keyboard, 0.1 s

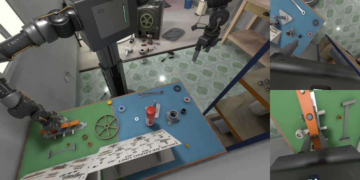R -557 771 283, 0 100 0, 26 0 -97, 28. L 348 467 572, 0 100 0, 79 0 61, 110. Base. Camera 852, -5 81 59, 100 6 0

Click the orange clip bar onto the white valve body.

R> z15
